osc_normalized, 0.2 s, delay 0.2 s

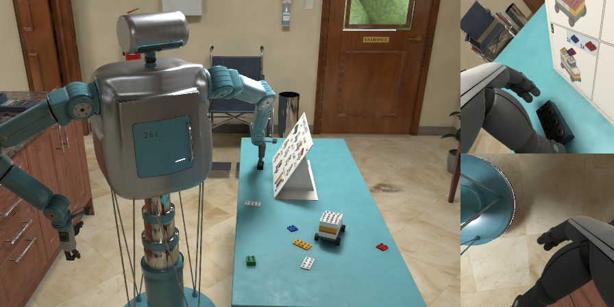R -3 -303 767, -73 41 -55, 45 -33 -83, 96, tips 15 -12 123, 21 106 124, 4 106 125. L -307 643 765, 0 0 -100, 82 -58 0, 77, tips 15 -1 124, 21 -92 125, 4 -93 125. Base. Camera 1472 -440 1707, -82 42 -40, 46 89 0

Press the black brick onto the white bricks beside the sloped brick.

[0.000, 0.000, 0.000, 0.000, 0.000, 0.000, -1.00, 0.000, 0.000, 0.000, 0.000, 0.000, 0.000, 0.000, 0.000, 0.000, -0.007, -0.001, -0.057, -0.001, 0.000, 0.014, -0.50, 0.001, -0.018, 0.000, 0.000, 0.023, 0.001, 0.000, 0.018, 0.000, 0.000, 0.000, 0.000]
